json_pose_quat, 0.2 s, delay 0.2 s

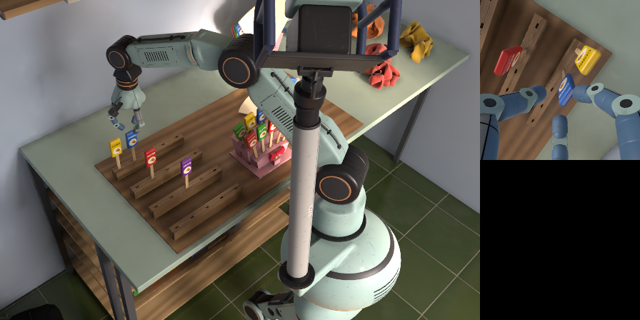R 551 257 214, -1 5 -100, 100 1 -1, 34, tips 0 -25 147, 21 12 147, -21 12 146. Base. Camera -436 800 1242, 48 -50 -73, -67 -74 6
{"arm": {"position": [0.551, 0.257, 0.214], "rotation": [0.019, -0.704, -0.710, -0.015], "gripper": 0.034, "thumb": [0.000, -0.025, 0.147], "index": [0.021, 0.012, 0.147], "middle": [-0.021, 0.012, 0.146]}, "base": [0.000, 0.000, 0.000]}

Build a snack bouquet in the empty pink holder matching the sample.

{"arm": {"position": [0.574, 0.308, 0.167], "rotation": [0.019, -0.704, -0.710, -0.020], "thumb": [0.000, -0.026, 0.146], "index": [0.022, 0.012, 0.147]}}
